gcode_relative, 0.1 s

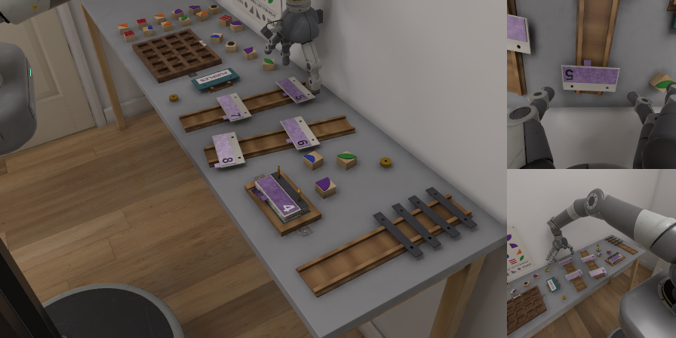R 779 189 64, 2 1 -100, -7 100 1, 134, tips 0 -80 176, 30 125 157, 0 78 178, -30 125 157. Camera 297 -844 723, 23 72 -66, 93 -36 -7

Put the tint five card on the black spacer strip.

G91 G1 X0.1 Y0.2 Z-1.6 A0.0 B0.0 C0.0 S134.9
